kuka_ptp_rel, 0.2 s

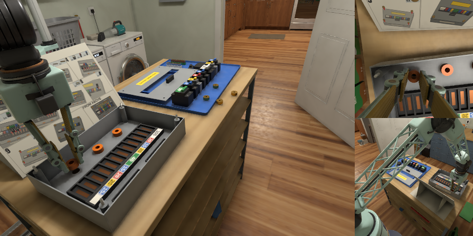R joints 21 50 94 -1 36 -8, 818 -301 935, 0 -1 -100, 21 98 -1, 28. Torso joints 220. Base. Camera 1305 -487 1312, -46 69 -55, 86 51 -9

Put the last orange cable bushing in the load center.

PTP_REL {A1 0.17, A2 0.56, A3 0.21, A4 0.76, A5 -0.89, A6 -0.78}
GRIP(0.0)
